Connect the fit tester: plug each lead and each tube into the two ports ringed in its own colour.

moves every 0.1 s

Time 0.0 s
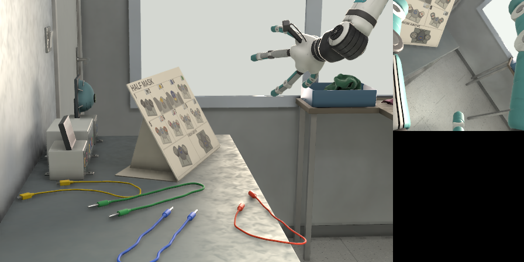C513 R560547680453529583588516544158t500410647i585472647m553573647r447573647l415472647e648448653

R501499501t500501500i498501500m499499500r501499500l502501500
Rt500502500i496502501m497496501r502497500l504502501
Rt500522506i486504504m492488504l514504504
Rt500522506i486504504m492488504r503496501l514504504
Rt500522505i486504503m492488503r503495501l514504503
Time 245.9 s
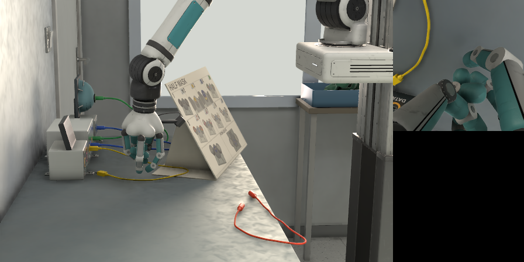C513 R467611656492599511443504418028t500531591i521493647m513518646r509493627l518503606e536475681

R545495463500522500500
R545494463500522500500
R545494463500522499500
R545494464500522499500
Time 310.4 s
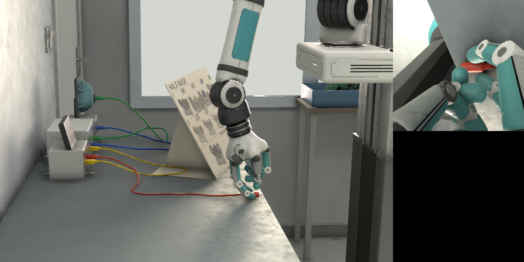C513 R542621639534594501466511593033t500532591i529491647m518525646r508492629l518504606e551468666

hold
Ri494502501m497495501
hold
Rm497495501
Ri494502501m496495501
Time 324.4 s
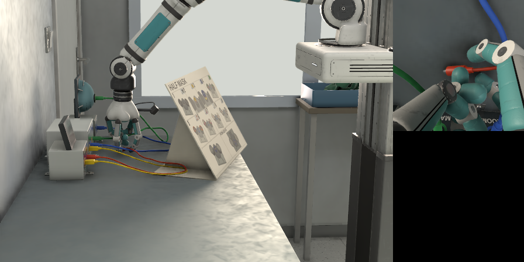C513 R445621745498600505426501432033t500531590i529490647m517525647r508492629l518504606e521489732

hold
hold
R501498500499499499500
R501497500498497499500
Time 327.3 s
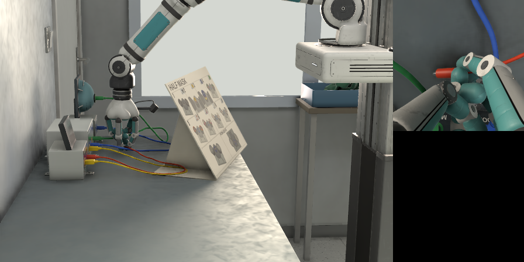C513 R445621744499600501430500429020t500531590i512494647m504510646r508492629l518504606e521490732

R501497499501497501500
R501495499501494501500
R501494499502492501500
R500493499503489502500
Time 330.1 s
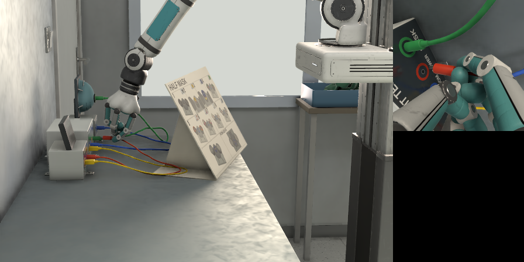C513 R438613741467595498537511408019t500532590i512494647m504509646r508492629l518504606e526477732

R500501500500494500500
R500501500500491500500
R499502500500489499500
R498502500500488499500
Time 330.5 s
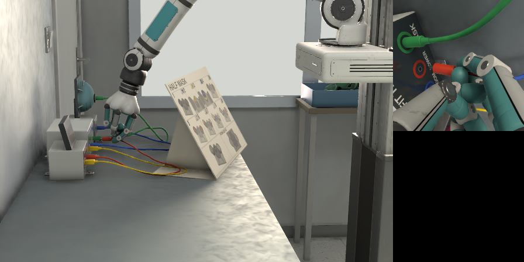C513 R438614740469595494548510413019t500532591i512494647m504509646r508492629l518504606e525479733

R496502499500488500500
R495501499500491500500
R493500499500495500500
R492499500
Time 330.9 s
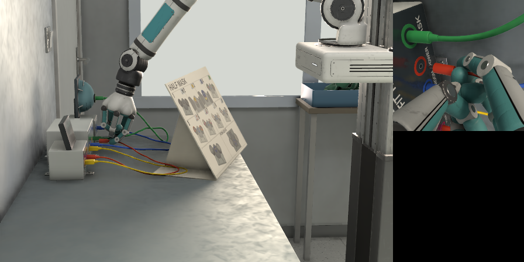C513 R435615740470595490559510420019t500531590i512494647m504509646r508492629l518504606e524482734

R495499500
R499499500
hold
hold
hold
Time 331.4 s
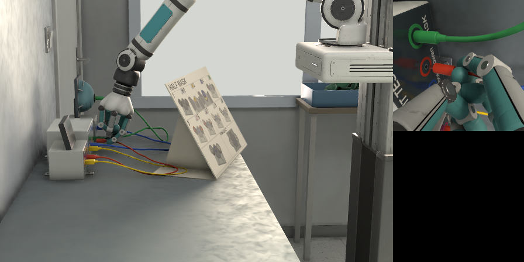C513 R434615740470595490559510420019t500532591i512494647m504509646r508492629l518504606e524483734

hold
R501498500
R500498500
hold
R498499500
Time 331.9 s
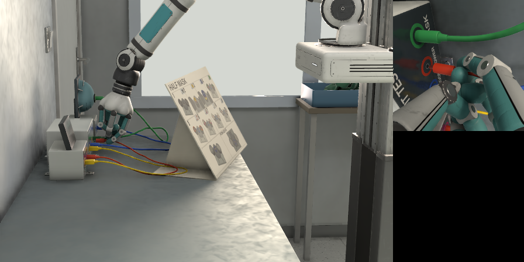C513 R433615740470595490559510420019t500532590i512494647m504509646r508492629l518504606e524483734

R496499500
R495499500
R496498500
R497497500
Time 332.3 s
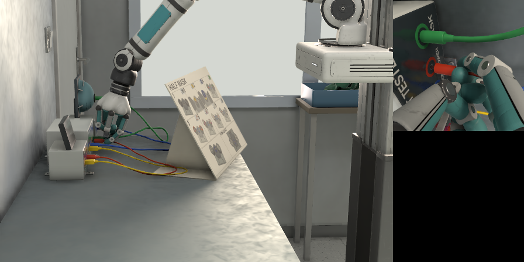C513 R432615739471595490559510420020t500532591i512495647m504510646r508492629l518504606e523484734

Ri492503496m499493497
hold
hold
R495498500499501502500
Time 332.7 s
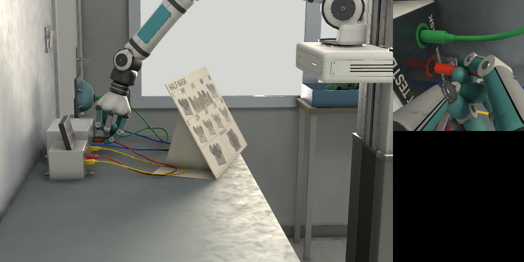C513 R432615739470595490559510420020t500531590i513495648m505510646r508492629l518504606e523484734

R491497500499502503500m498492496
R491497501499503504500
R493497501499504506500
R494496501498505507500m496492495r503492490
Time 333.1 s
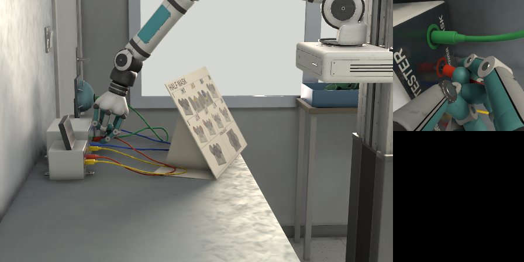C513 R429614739464593490554512417021t500532590i512497647m505510647r509491627l519504605e523485734

R495496500498505507500
R493496500499504506500i493501497r503492490
R490496500499503504500
R489497500i493501497
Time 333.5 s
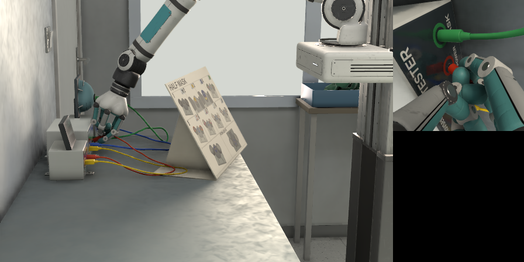C513 R427613739458590490549513414022t500532589i513497648m506512648r509492627l519504605e524483734

R488497501
R489498501
hold
hold
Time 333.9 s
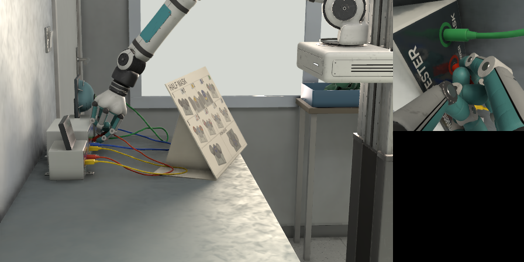C513 R426612739457590490549514414024t500532589i514496649m507513648r509492627l519504604e523484734

hold
hold
R497502501
R502504501
R508505501
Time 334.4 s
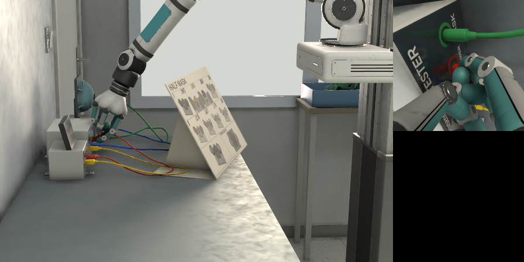C513 R426612739456589490549514414023t500532589i513496648m507513648r509492627l519504605e524483734

R513506502
R515506502
R514502502m497490495
R510500501m497491495
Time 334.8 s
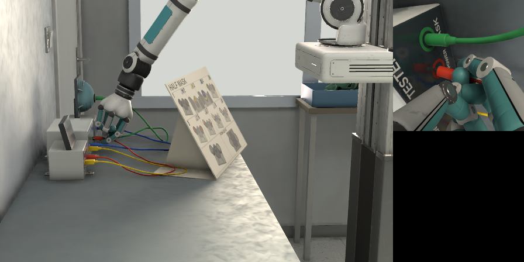C513 R431615740457590490549514414019t500532590i511496647m503507645r509492627l519504605e524482734

hold
hold
Rm499495497
hold
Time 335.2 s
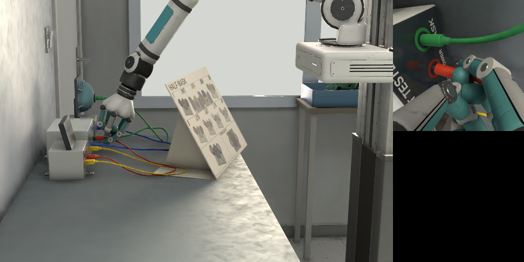C513 R432615740457590490549514414017t500532590i511497647m502505644r509492627l518504605e525481734

Rr496502504
Rt500496510
hold
Rt500496510
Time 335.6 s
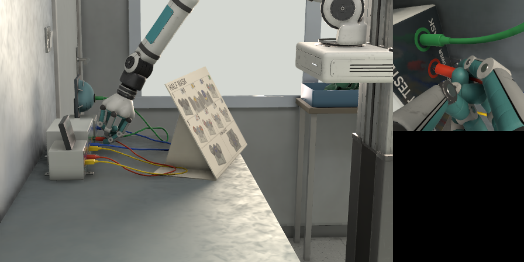C513 R432615740457590490549514414017t500531589i511498647m502506644r508492629l518504606e525481734

hold
hold
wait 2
Rt500497510
Rt500497510
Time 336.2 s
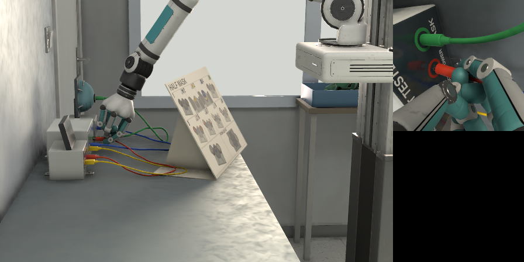C513 R432615740457590490549514414017t500532590i511498647m502506644r507492629l518504606e525481734

hold
hold
R501499500501500500500
R501499500502499500500t500496510
R502500499504498500500
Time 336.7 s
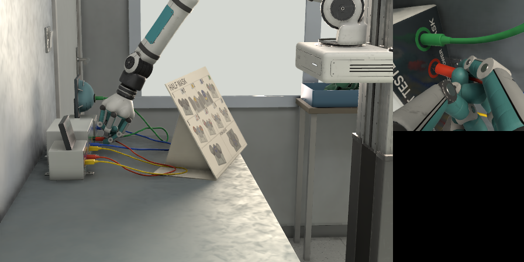C513 R432615740457590491550515415017t500532591i511498647m502506644r507492629l518504606e524481734

R503500499505497500500
R503500499507496500500
R502501499508495501500
R502502498508494501500
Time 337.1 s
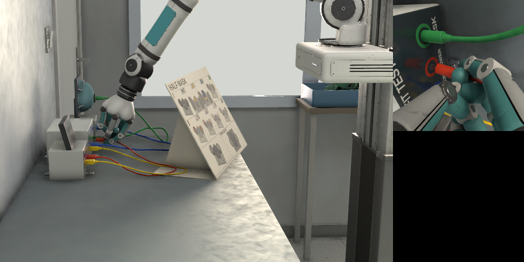C513 R432616739457590497554523419017t500531590i511498647m502507644r507492629l518504606e524481732

R502502498508494500500t500497509
R502501499507495500500
R501501500506496500500t500496510
hold
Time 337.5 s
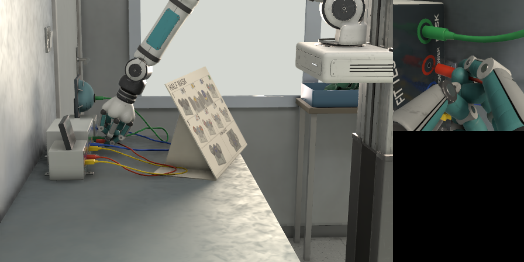C513 R432617739457590503560531426017t500532590i511498647m502507644r507492629l518504606e524481729

R501500500502498500500
R501499500t500497510
hold
hold
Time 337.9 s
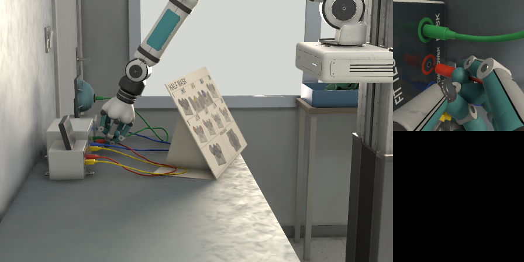C513 R432617739457590504561532428017t500532591i511498647m502507644r507492629l518504606e524481729

R500500501
R499500501
R498500500t500496509
R497499500
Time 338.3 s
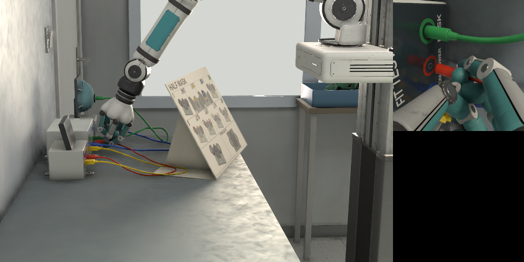C513 R431617739457590504561532428017t500532590i511498647m502507645r507492629l518504606e524482729

R496499500
R496499500t500497510
hold
hold
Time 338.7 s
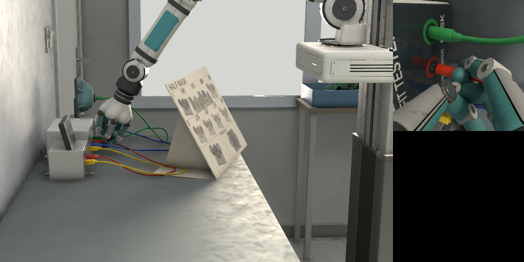C513 R430617739458591504561532428017t500532591i511498647m503507645r507493629l518504606e523483729

R497498500t500496509
R496498500
R495498500
R495498500t500496509m498494496
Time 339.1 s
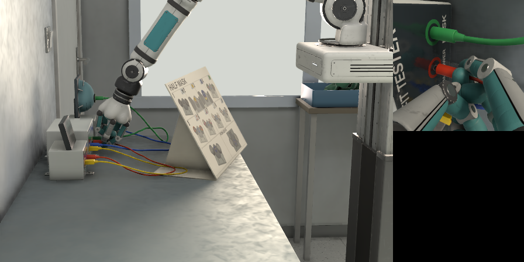C513 R430617739458591504561532428017t500531590i511498647m503507645r508493629l518504606e523483729

R496498500
hold
hold
R495497500
R494496500
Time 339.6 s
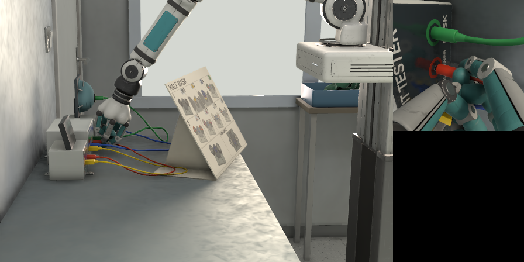C513 R429617739458591504561532428017t500531590i511499647m503507645r508493629l518504606e523484729

R493496500t500497510r496500503
R495497500t500497510
R495497500
hold
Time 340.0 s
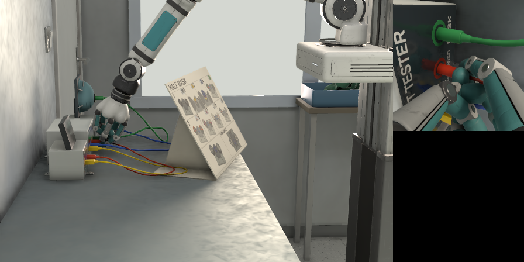C513 R428617739458591504561532428018t500531590i512499647m503508645r508493629l518504606e523484729

hold
R495498500
R494498500
R494498499
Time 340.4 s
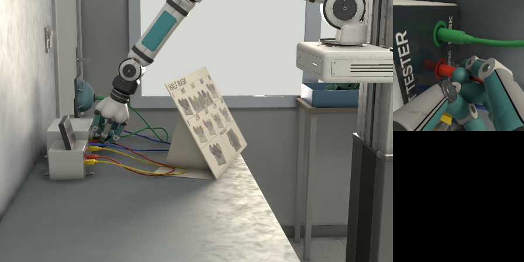C513 R428617739458591504562532428019t500532591i512500647m504508645r508493629l518504606e523484729

hold
R497498500
R499499500
R501499500
R503499500
